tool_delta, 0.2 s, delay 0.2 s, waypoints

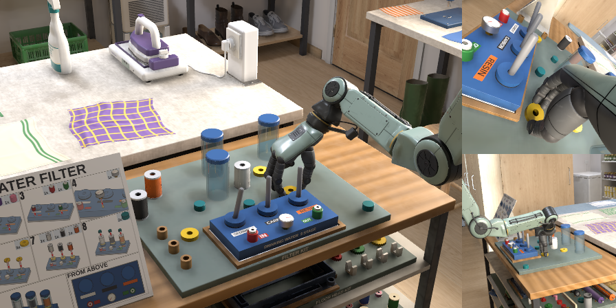R 154 890 1405, 0 100 0, -96 0 -29, 33, tips 20 31 148, 31 83 150, 8 82 150, -13 50 69. Base. Camera 927, 0 49 87, 100 0 0

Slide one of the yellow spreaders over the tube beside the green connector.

R500500470500500500485t500505499i500498499m500497499r500500500 B500500500
